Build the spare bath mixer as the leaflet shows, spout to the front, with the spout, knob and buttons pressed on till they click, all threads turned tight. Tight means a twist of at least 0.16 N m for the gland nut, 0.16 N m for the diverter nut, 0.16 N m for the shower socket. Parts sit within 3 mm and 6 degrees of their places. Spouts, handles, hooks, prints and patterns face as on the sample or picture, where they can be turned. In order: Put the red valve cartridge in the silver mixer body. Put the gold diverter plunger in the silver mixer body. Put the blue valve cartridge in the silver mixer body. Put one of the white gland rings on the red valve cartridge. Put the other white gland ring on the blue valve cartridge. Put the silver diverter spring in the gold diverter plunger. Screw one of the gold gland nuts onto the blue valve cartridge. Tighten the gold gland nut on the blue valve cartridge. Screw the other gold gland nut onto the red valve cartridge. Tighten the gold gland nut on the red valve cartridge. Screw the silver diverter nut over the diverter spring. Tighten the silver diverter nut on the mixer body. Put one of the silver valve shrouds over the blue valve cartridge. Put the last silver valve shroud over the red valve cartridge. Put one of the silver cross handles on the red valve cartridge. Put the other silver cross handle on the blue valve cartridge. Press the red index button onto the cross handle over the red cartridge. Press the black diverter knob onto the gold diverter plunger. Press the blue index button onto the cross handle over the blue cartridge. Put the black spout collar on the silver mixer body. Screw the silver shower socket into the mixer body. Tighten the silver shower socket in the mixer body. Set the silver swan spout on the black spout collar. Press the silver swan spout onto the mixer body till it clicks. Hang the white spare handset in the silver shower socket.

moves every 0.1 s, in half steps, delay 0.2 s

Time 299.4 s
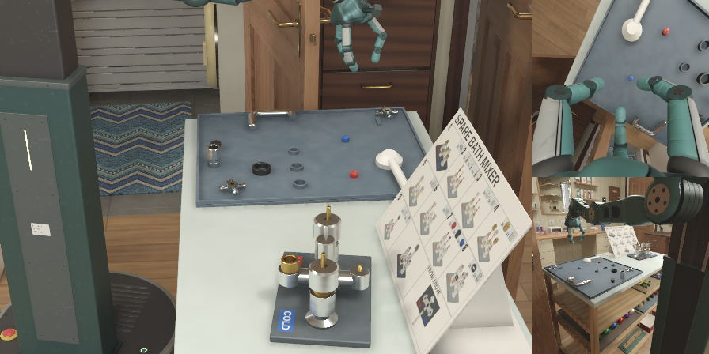C528 R553681726519597486402518492056t500464652i532518652m469518653e461639742

B504500433
B505500429
R499500498 B505500425
B505499421
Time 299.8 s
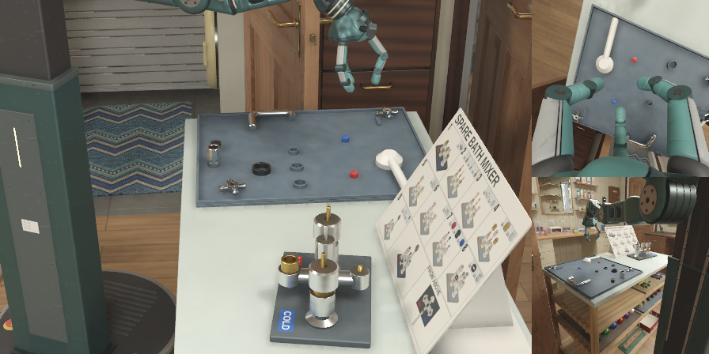C528 R548681694516597482402518511056t500464652i532518652m469518653e461639726

B505499420
B506499418
B506499416
B506499415
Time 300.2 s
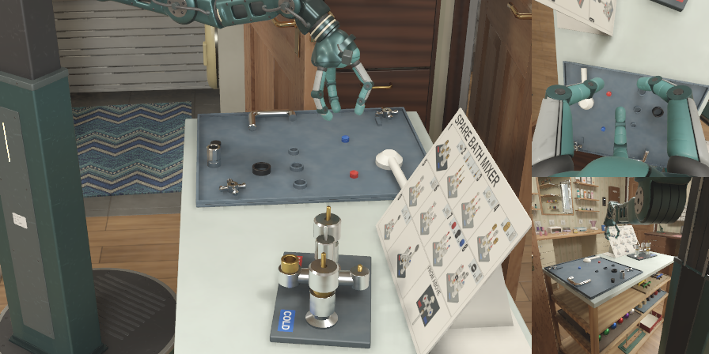C528 R536681660512597479407518531056t500464652i532518652m469518653e457639712

B506499415
R498498499 B506499416
B505499417
B505499419
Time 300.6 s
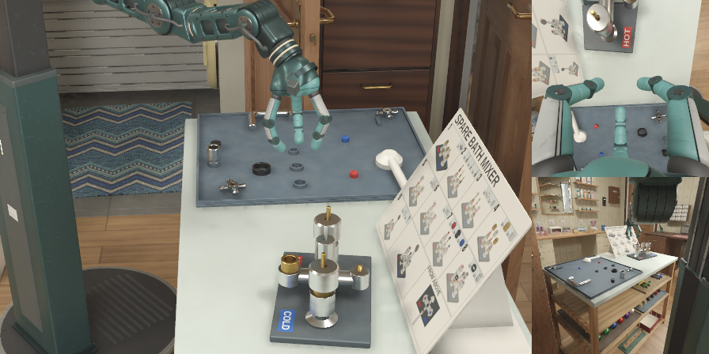C528 R508681619505597477420518557056t500464652i532518652m469518653e446639690

B505499421
B505499424
B505499427
R501500503 B505499431
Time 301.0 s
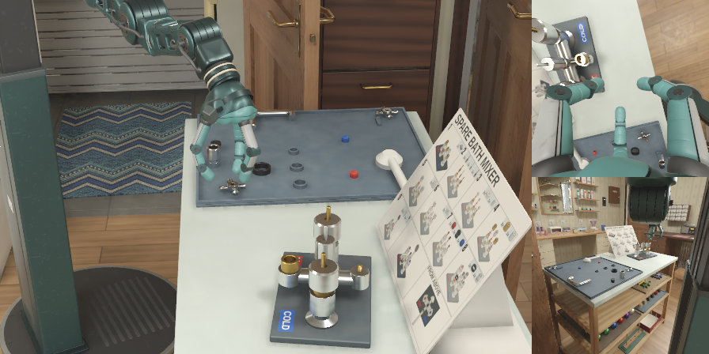C528 R476681592500597476435518574056t500464652i532518652m469518653e433639676

B504499437
R502500500 B503499441
B503499446
B503499452
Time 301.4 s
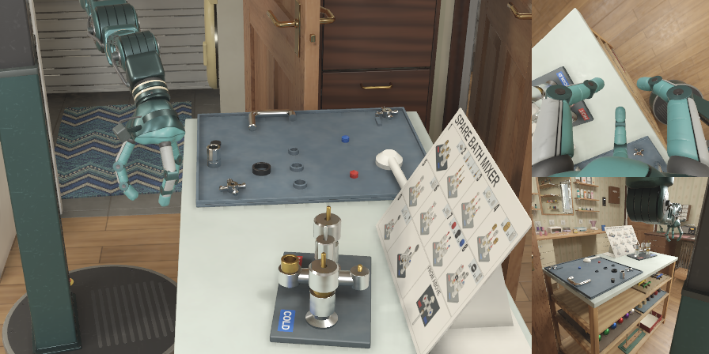C528 R445681577495597477452518586056t500464652i532518652m469518653e421639667

B503499459
R502500502 B502499466
B501499472
R502500500 B501499478
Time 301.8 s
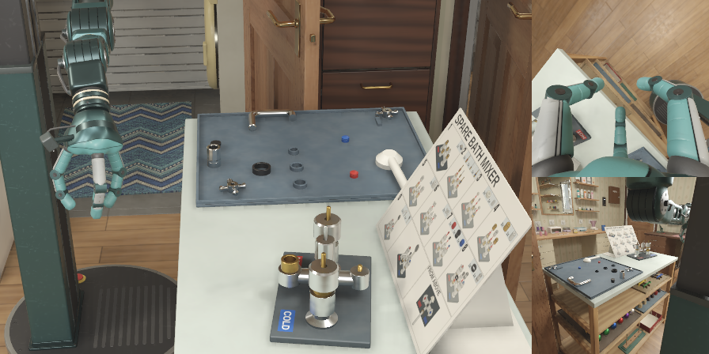C528 R423681569492597478464518592056t500464652i532518652m469518653e412639663

R502498500 B501499485
R504498502500498500500
R504500502
hold
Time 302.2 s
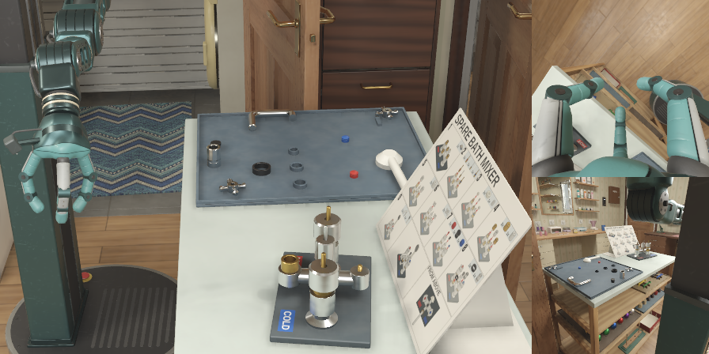C528 R413681567491597478469518593056t500464652i532518652m469518653e408639662

hold
hold
R516504516500496500500t500504500i497498500m504497499 B500500500
R535508533500492500500t500509500i492495500m509495499
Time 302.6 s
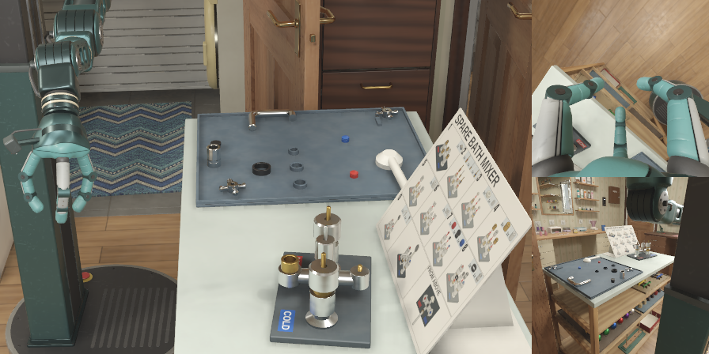C528 R414681567491597478468518593056t500464652i532518652m469518653e408639662

R551514553500486500500t500512500i490494500m510494500
R559512567498484498500t500501500i498499500m502499500
R567514579498482498500t500501500i499499500m501500500
R569514583500482498500t500503500i496498500m503498500
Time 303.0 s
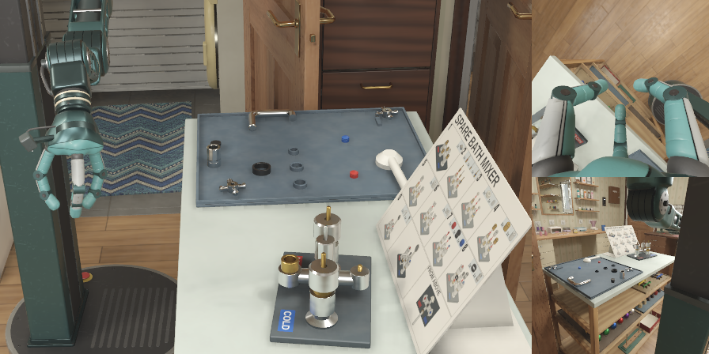C528 R422683575493597477462519590037t500474652i524514653m477513653e412659666

R569516583500480500500t500505499i495497498m505497498
R569516583500480500500t500501500i499499500m501499500
R571514583500482498500t500501500i499499500m501499500
R571514583500482498500t500504499i495497499m505497499
